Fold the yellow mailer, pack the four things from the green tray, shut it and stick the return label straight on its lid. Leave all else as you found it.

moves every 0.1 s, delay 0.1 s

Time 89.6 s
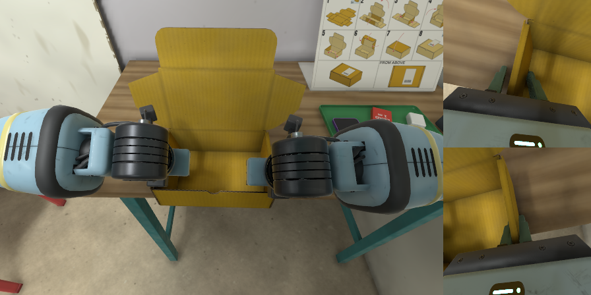C550 R525603315500586550600501499009e602561286 L469603321494586550600507500038e396555288 E500550

L494499502500501494494
L495499502
L495499502501499500494
hold
L495500502500499501494
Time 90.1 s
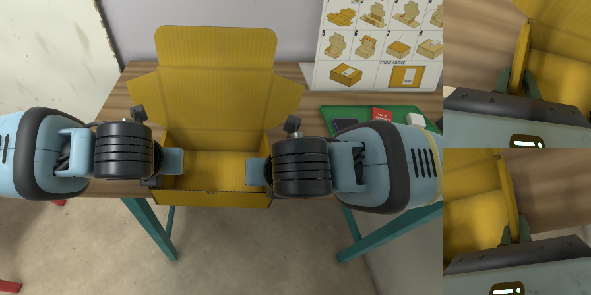C550 R524603315499586550600502499009e602561286 L468602321502587550600499498029e391556285 E500550

hold
L496500502500499502494
L496500502
L497500502501500501494
hold
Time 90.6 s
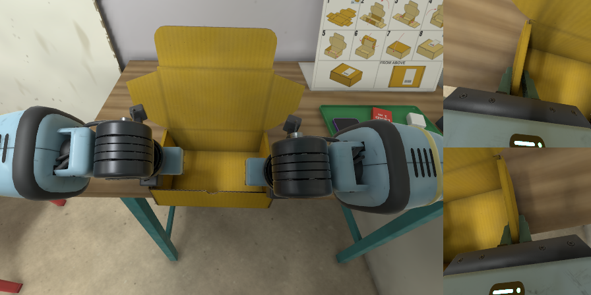C550 R524603315499586550600501499009e602561286 L468602321502587550600499498019e391556285 E500550

hold
L497500502500500502494
L498501502
L498503501
L499505501501499501494
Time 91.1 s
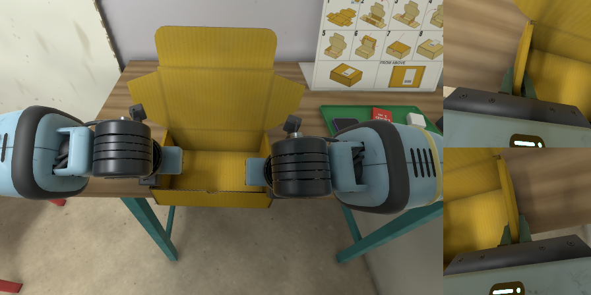C550 R524603315500586550600501498009e602561286 L468602321502587550600499497016e391556284 E500550

L499507501
L499508502
L500510502500500501500
L500511501500500501496e501501501
L500511501500500501504
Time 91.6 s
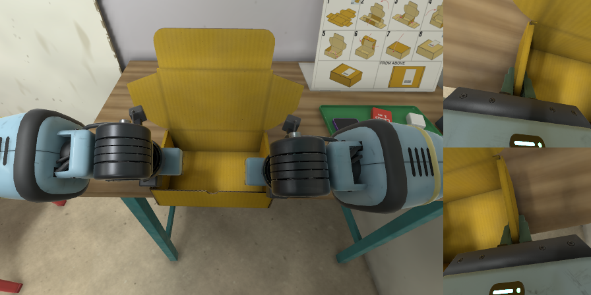C550 R525603315501586550600500498009e602561287 L468603322502586550600499498013e391556285 E500550

hold
hold
hold
L500507501500500501504
L500504501500500501506
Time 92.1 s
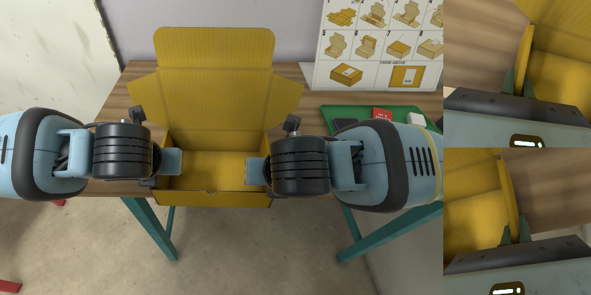C550 R525603315501586550600500498009e602561287 L467602322502586550600499498011e391555285 E500550

L501500501
L501497501500500500504
hold
hold
L501499501500500500504
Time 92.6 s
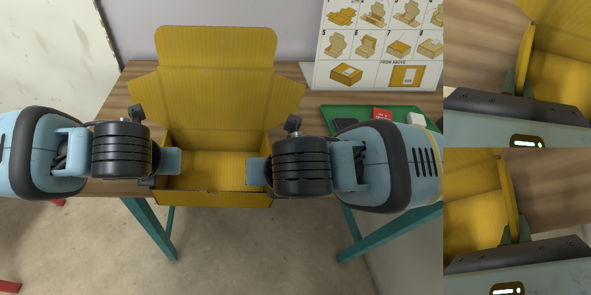C550 R525603315500586550600501498009e602561286 L467602321501587550600500498009e391555285 E500550

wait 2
L501500501
L501503501
L501506501
L500509501
L500511500
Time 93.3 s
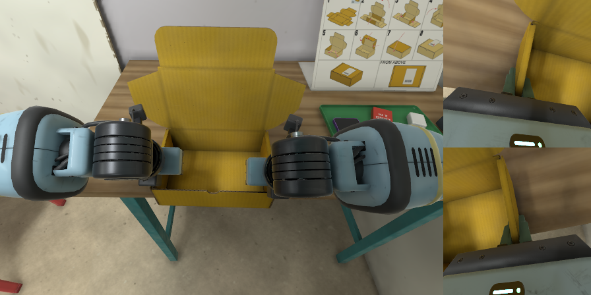C550 R525603315501586550600500498009e602561286 L468602322502586550600500497009e391555285 E500550

L500513501
L500515501
hold
hold
hold
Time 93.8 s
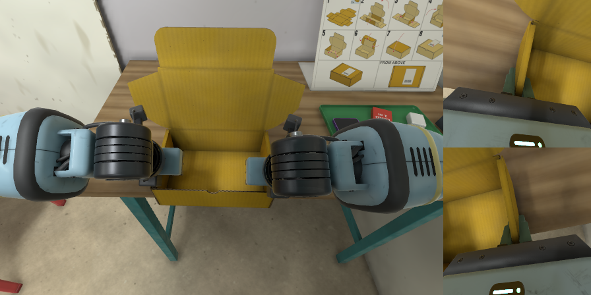C550 R525603315501586550600500498009e602561287 L467603322502586550600500497009e391556285 E500550

R502505500 L500510501
R502503500 L500506501
R503501501 L501502502
R504498503 L502498504
R505494508 L503495508
R507492514 L505493513500498500500
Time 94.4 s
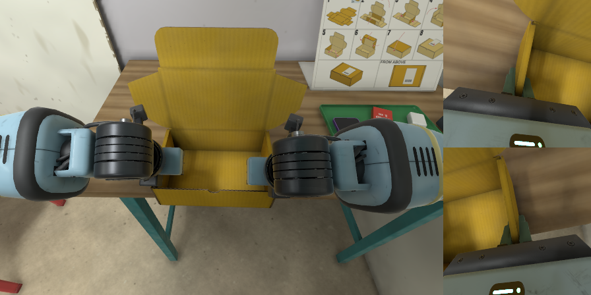C550 R526602316501587550600500498009e602560286 L468602322502587550600500497009e391555285 E500550

R512493525500499500500e511489496 L510495523e515494510
R517495534500498500500e514489494 L515496532500498501500e521494513
R518497536e512492494 L516498534500498501500e523496513
R517498534e509495495 L515499533500498500500
R515498531501499500500e508496496 L513500529
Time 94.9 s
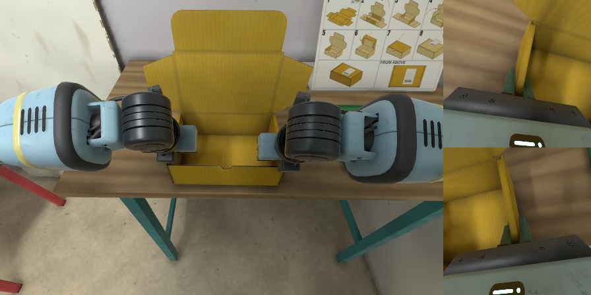C550 R533600331500587550600500500009e608556283 L475600336501587550600500499009e401553291 E500550

R513499526 L511500525501498500500
R508500516 L506501515
hold
hold
hold
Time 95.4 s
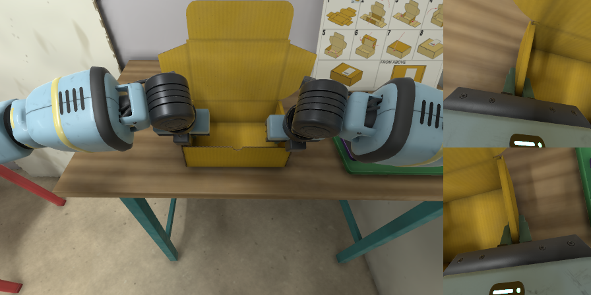C550 R537600340500586550600500501009e609555283 L479600345501586550600499500009e406553293 E500550

hold
B501495500
R501499500 B503487499
B505479498
B507474497
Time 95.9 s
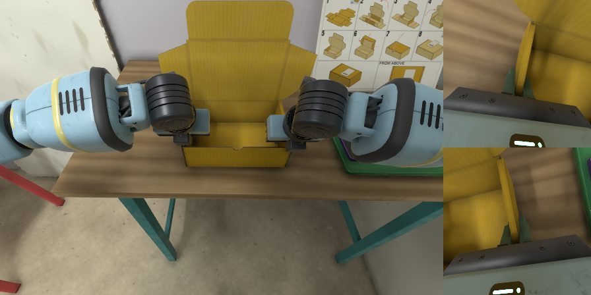C550 R537600340500586551600500501009e611555283 L480600345501586550600499499009e408553293 E500550

B507472498
B506475498
B504481499
B503490499
hold
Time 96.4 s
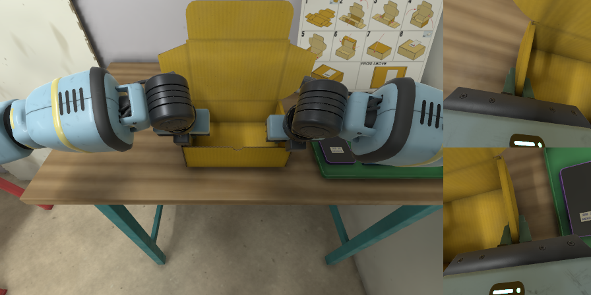C550 R537600340500586551600500501009e609555283 L479600345501586550600499500009e406553293 E500550

hold
hold
hold
hold
hold
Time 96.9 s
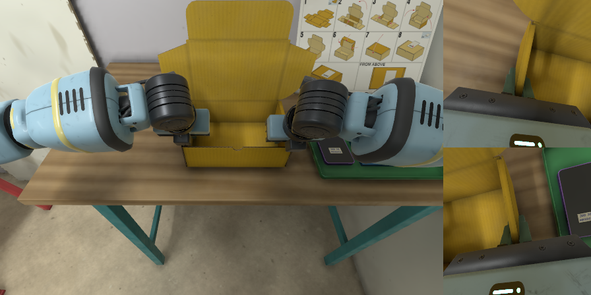C550 R537600340500586551600500501009e609555283 L479600345501586550600499500009e406553293 E500550

hold
R500504500 L500503500500500500500
R500507500 L500507500
R500508500 L500508500
R500506500 L500506500
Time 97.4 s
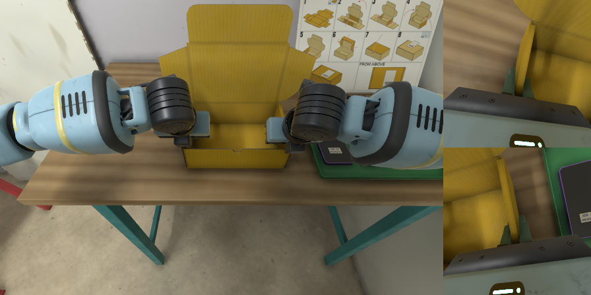C550 R537602340500586551600500501009e609557283 L479602345501586550600499499009e406555293 E500550

R500504500
R500502500500500500523 L500501499500500500523
hold
hold
R500501500 L500501500
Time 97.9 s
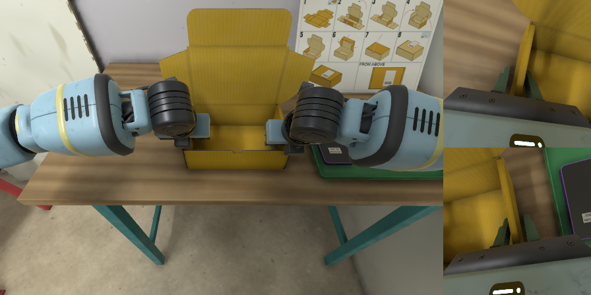C550 R537603340500586550600500501032e609557283 L479603345501586550600499499032e406555293 E500550

R500499499 L500499500
R500487496 L500487498
R500474493 L500474495
R500466493 L500467492
R501467495499500500500e501481503 L499467490498500500500e498481501
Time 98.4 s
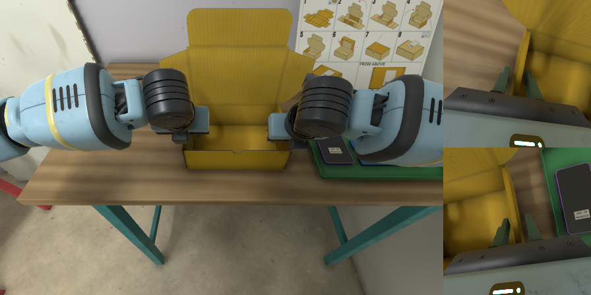C550 R537594337500586551600500501032e610553283 L479594343501586550600499499032e406551293 E500550

R502469499493500500500 L492470488492500500500e495480500
R503473501487501500509 L486473486488500501500e492482498
R504483500487499499500 L485477490490501501500
R507493499491497499511 L488479496495503500500
R512500497494493499500 L490481500500507499500
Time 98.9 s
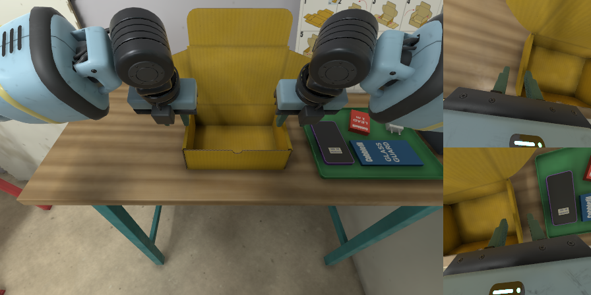C550 R539583337500593536600499501048e608546285 L474581337501592538600500498032e403543292 E500550

R517501497496488498511 L491482501502510498500
R520501496497485497500 L493484502503513497500
R521501496497483497509 L494485502503515497500
R522502496497482497500 L495487502503517496500
R523502497498482497509 L496488502504518496500
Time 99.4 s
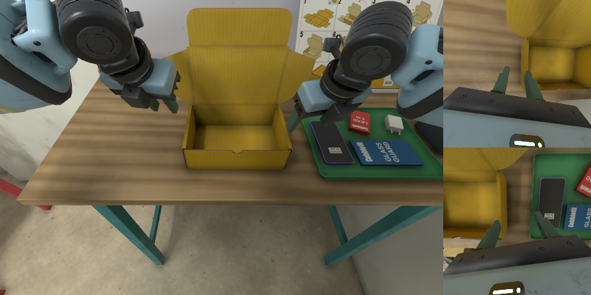C550 R550583335496596529595496530072e616545279 L470571338516590540596495472032e393541287 E500550

R523502497498482497500 L496488502504517496500
R522502497498483497510 L497488502504517496500e486498490
R522502498498484497500 L499488502503518497500
R522502498498484497503 L499487502503518497500
R524503498497484497500 L500485502503517496500
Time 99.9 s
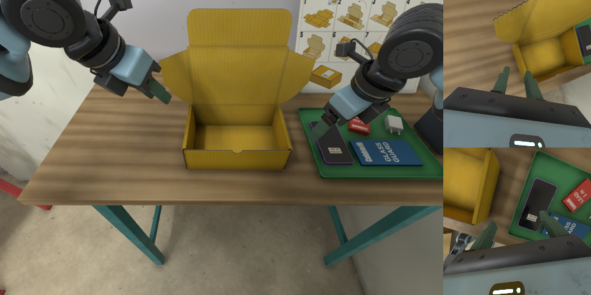C550 R562584333493597523581492558094e624545271 L468564339535586538581492442032e386541282 E500550

R525503499497484497500 L500484503503517496500
R526505499497483497500 L501482504503517497500
R527507499496482497500e509497489 L503482505503516497500
R528508500496482496500 L504480506503516497500
R527508500497483496500 L504479508503516497500
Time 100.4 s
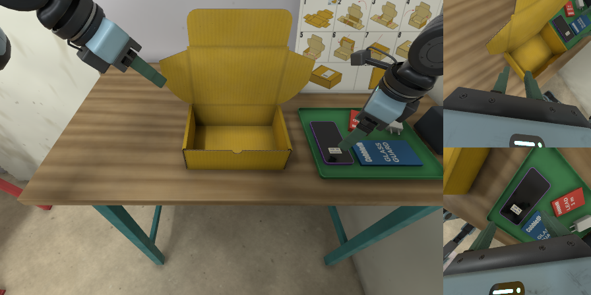C550 R576587333492599514557493582094e629545266 L469554342551581529559492420032e386541283 E500550

R528510500496483496500 L504478511503517497500
R528509500496482497500 L505476512504518496500
R528509500497482497500 L505476513504518496500
R527509500497483497500 L505477513504517497500
R526510500497483496500 L505476514504517497500
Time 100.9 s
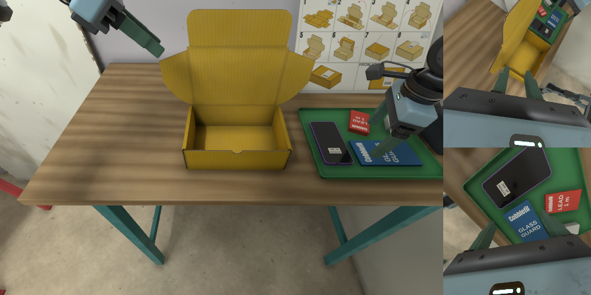C550 R591593333495600506528496596094e631546262 L472542348564576515529495404032e394538288 E500550

R525510501497484496500 L505477514503517496500
R523509501497486497500 L504478514503516496500
R520508500498487498500 L504481512503514497500
R515505500499491498500 L503486508503510498500
R509503500499495499500 L502492505502506499500
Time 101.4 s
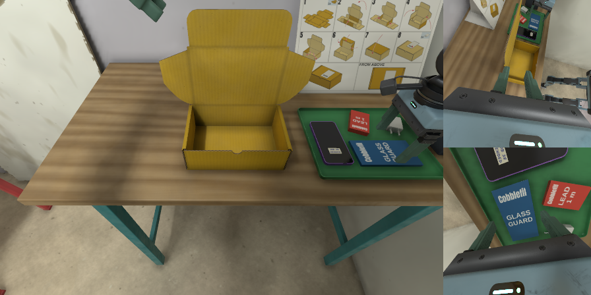C550 R603597333499600501503499600094e632547261 L474531354570571501502499400032e408531294 E500550

R503501501499497499500 L500496503
hold
hold
hold
hold
hold
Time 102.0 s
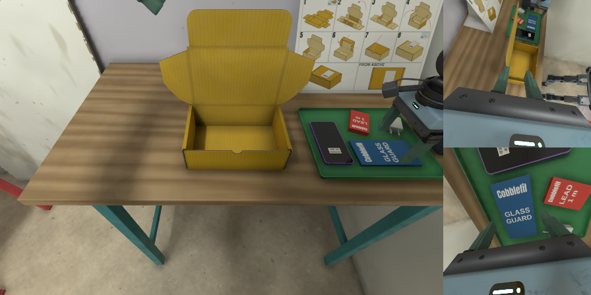C550 R604597333500600500500500600094e632547261 L474530355571571500500500400032e410530294 E500550

R500500499
R501499498
R501499498
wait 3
E487497
E463491
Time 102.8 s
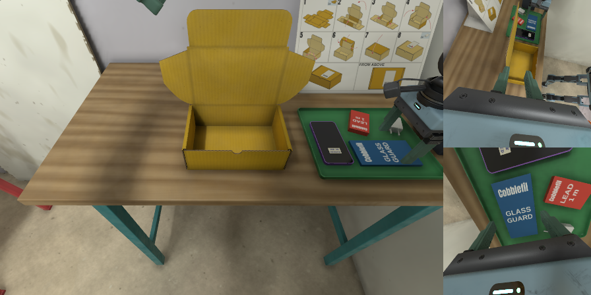C550 R604597333500600500500500600094e632547261 L474530355571571500500500400032e409530294 E500550

E440486
E434484
E450488
hold
hold
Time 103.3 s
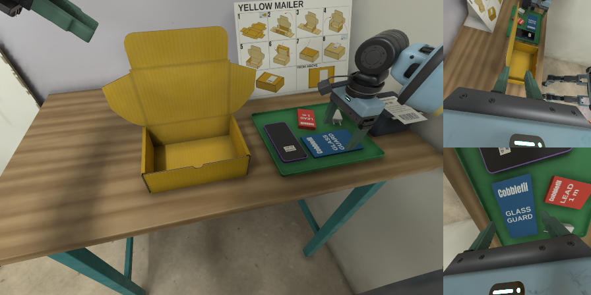C546 R573598356500600500473500596094e619548294 L441531343568571519527500404032e396532267 E484546

hold
hold
hold
hold
R502505502
R503511504
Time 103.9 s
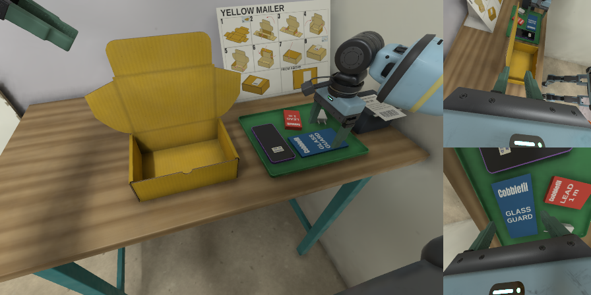C546 R570599358500600500471500596094e617549297 L439531342568571520529500404032e395532265 E483546

R503516504e500502500
R501518502
R501517500
R500514500
R500509500
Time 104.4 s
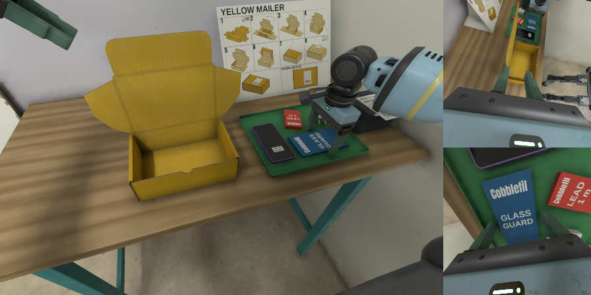C546 R571607359500600500471500596094e617550297 L439531341568571520529500404032e395531265 E483546

hold
hold
hold
R500502500500499500497
hold
R500502500499500500500
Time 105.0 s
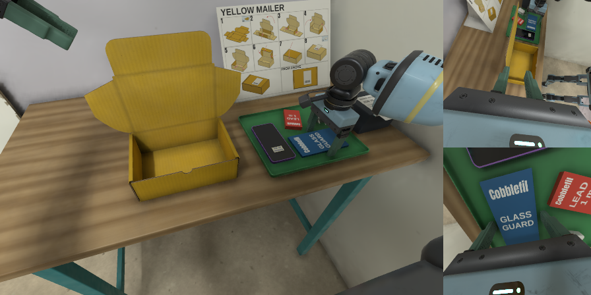C546 R571608359500600501471499596091e617551297 L439531341568571520529500404032e395532265 E483546

R500502500499500500497
hold
R500502499500500500497
hold
R500502500499500500497
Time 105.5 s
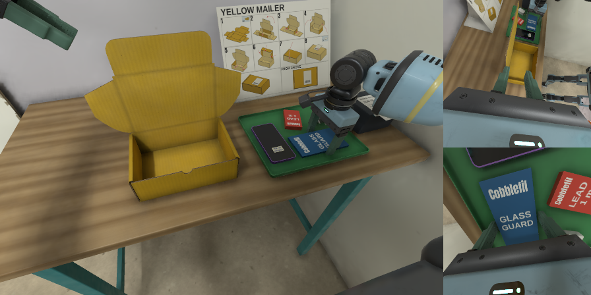C546 R571608359500600501471499596085e617551297 L439531341568571520529500404032e395532265 E483546

hold
R500502499500500500497
hold
R500502499499500500497
hold
hold
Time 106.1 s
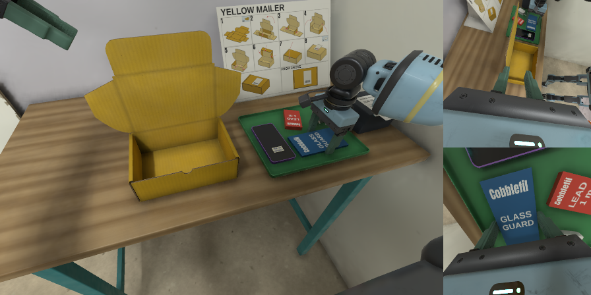C546 R571608359500600500471499596079e617551297 L439531341568571520529500404032e395532265 E483546

R500496499
R501486498
R501477498500500500500
R500474498
R491475496
R476477493
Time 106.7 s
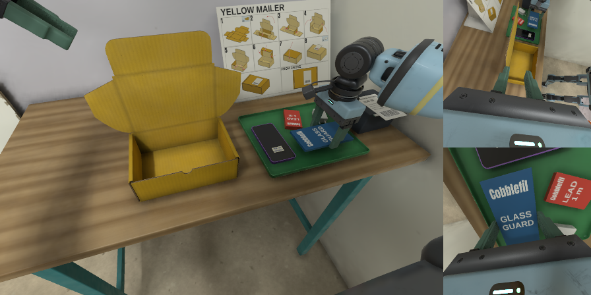C546 R571600358500600500471500596079e618548297 L439531341568571520529500404032e395531265 E483546

R462480490e485492512
R454483487e480493515
R452486486e477495516
R450488486e475496516
R450488486
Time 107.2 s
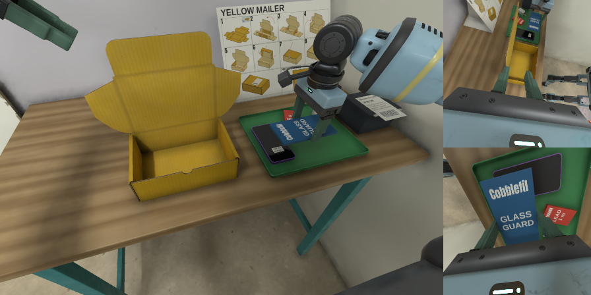C546 R549589352500600500471500596079e607545305 L439531341568571520529500404032e395532265 E483546

R449488486
R448489486
R449490486
R449491487e461493513
R449493487e460493511
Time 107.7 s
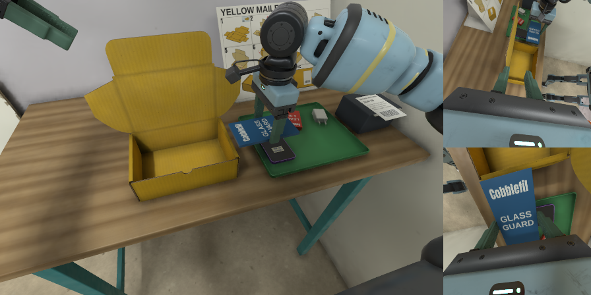C546 R521583344500600500471500596079e587543313 L439531341568571520529500404032e395531265 E483546

R448497488e458496509
R448502489500501500500e455499507
R448504491e454501504
R448506492e451501502
R453507494e456500499 Le499498499
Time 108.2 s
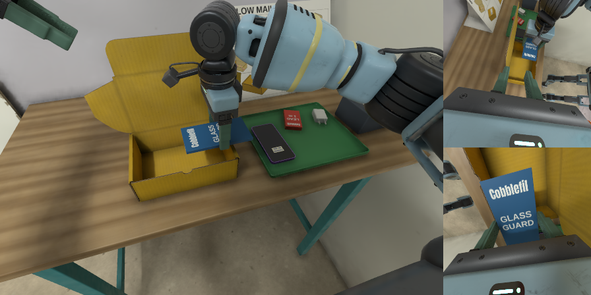C546 R493583339500600500472500596079e562542317 L439531341568571520529500404032e395532265 E483546

R464506496
R478503498
R491503499
hold
hold
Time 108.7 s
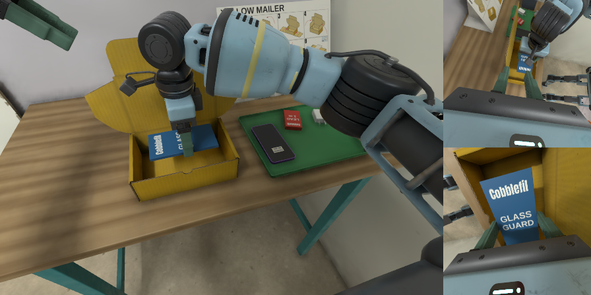C546 R479586337500600500472500596079e552542316 L439531342568571520529500404032e395531264 E483546

hold
R501514500
R501529500
R501537500
R500537500
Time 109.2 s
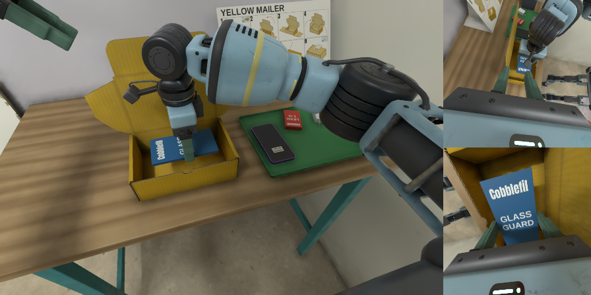C546 R479593337500600500472500596079e553548316 L439531341568571520529500404032e395531264 E483546

R500532500
R500524500
R500516500e500505500
R500511500
hold
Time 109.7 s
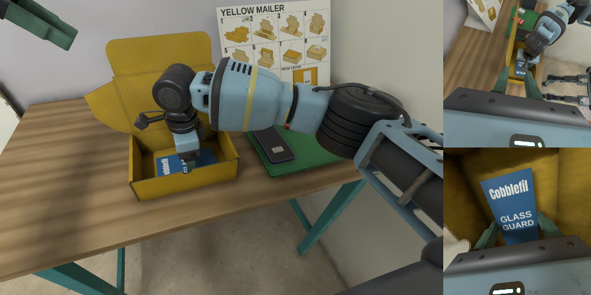C546 R479607337500600500472500596079e553553315 L439531341568571520529500404032e395531264 E483546

R500501500
hold
hold
R500500500500500500510
hold
hold
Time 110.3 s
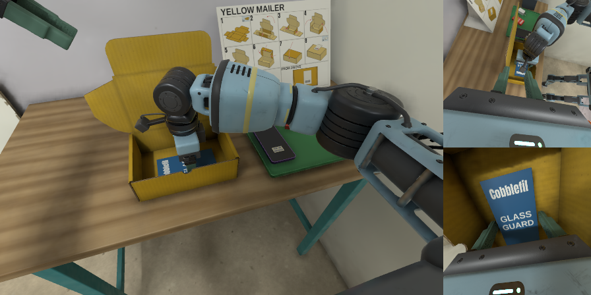C546 R479608337500600500472500596089e553553315 L439531341568571520529500404032e395531264 E483546

hold
R500488500
R500468499
R500453498
R501451497
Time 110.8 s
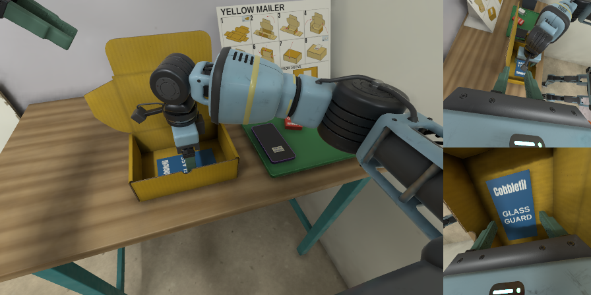C546 R479596337500600500472500596089e553548316 L439531341568571520529500404032e395531264 E483546

R502461498500501500500e500478501
R503478498500502500500
R506490499500505500500
R511494501500509500500
R516495502499513500497
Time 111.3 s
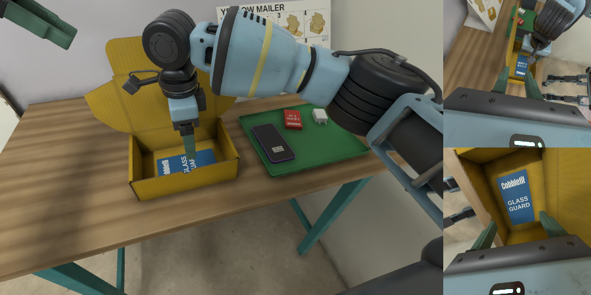C546 R482584336500600501479499598089e556541316 L439531341568571520529500404032e395531264 E483546

R519496502499516500500
R521497503500518499500
R521498504500519499500
R521498504500519500500
R522498504500519500500
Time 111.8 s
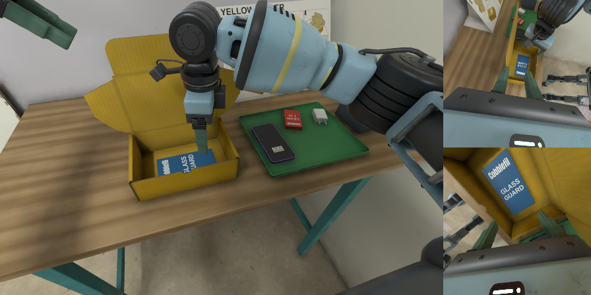C546 R493582338500600500512500599086e566542317 L439531341568571520529500404032e395531264 E483546

R523498504500519500500e521497499
R523499505500518500500
R522499506500518500497
R522500505500519500497
R523500506500519500500
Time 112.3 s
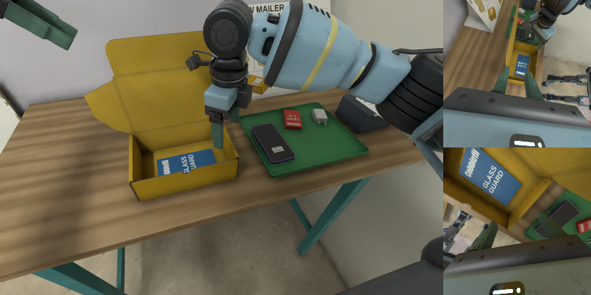C546 R505582340500600500546500589083e577542316 L439531341568571520529500404032e395531264 E483546

R522500506500518499500
R521500507500518499500
R519501507500518500500
R519501507500518500500
R518501508500518500500
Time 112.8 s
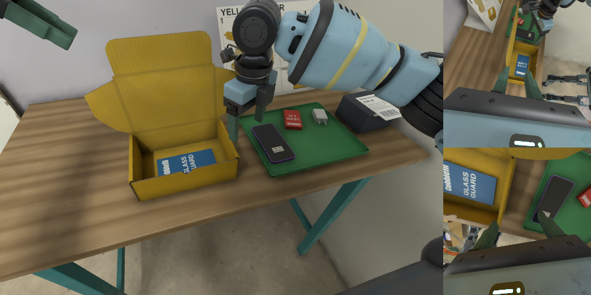C546 R517582344500600500574500568083e586543314 L439531341568571520529500404032e395531264 E483546

R518502508500519500500e514498496
R518503508500519500500
R518502509500518500500
R519503510500518500500
R520505510500517500500
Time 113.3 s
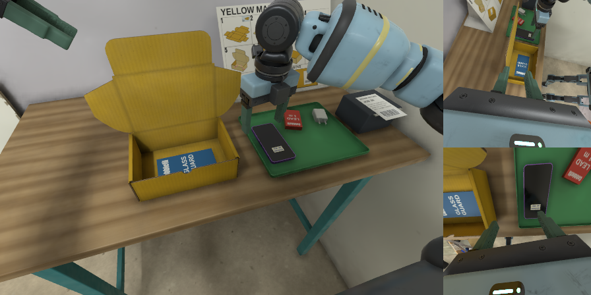C546 R527583349500600500592500538083e593543311 L439531341568571520529500404032e395531264 E483546

R519505510500513500500
R517508512500509500500
R515515513500505500500
R512524513
R510534513
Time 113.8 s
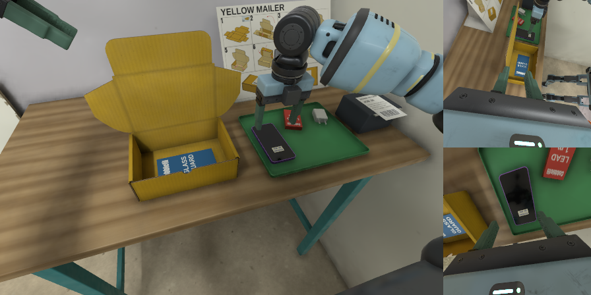C546 R535590355500600500597500524083e597546310 L439531341568571520529500404032e395531264 E483546

R506530510500500500500e501508499
R503516505e501503499
R500502501
hold
hold
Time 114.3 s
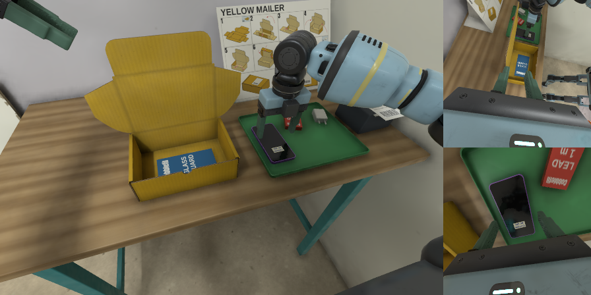C546 R537598358500600500597500524083e597549309 L439531341568571520529500404032e395531264 E483546

R499505503500497500500
R498510505500495500500
R498514504500496500500
R499516502500498500500
R500517501
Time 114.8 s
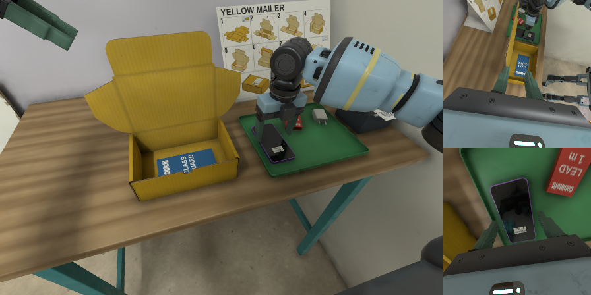C546 R536604359500600500596500529083e596551310 L439531341568571520529500404032e395531264 E483546

R500515500
R500508500
R500502500
hold
R500500500500500500497
hold
